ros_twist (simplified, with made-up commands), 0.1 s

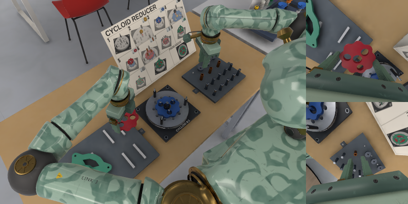R 520 -163 117, 0 0 -100, 98 -18 0, 25. L 450 232 94, 1 1 -100, 63 -78 0, 99. Base. Camera 66 308 754, 50 -25 -83, -48 -88 -2

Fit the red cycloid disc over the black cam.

right_twist: {linear: {x: 0.000, y: 0.000, z: 0.000}, angular: {x: 0.00, y: 0.00, z: 0.00}}
right_gripper: {position: 0.025}
left_twist: {linear: {x: -0.018, y: -0.211, z: 0.053}, angular: {x: -0.06, y: 0.04, z: 0.75}}
left_gripper: {position: 0.093}
cmd_vel: {linear: {x: 0.000, y: 0.000}, angular: {z: 0.00}}
